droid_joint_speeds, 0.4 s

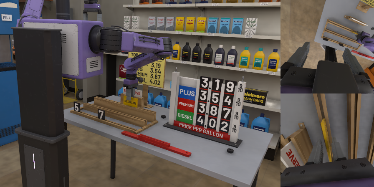R joints 85 35 69 95 -75 -79 5, 490 -133 120, 0 0 -100, -98 18 0, 26. L joints 153 16 33 72 10 -112 61, 530 180 564, 0 0 -100, 0 -100 0, 94. Torso joints 821. Base. Camera -872 -810 558, 88 39 -26, 42 -91 4

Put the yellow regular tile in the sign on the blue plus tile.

[0.00, -0.01, 0.00, 0.00, 0.00, 0.00, 0.00, 0.93, 0.00, 0.00, 0.00, 0.00, 0.00, 0.00, 0.00, 0.00, 0.000, 0.000, 0.000, 0.000]
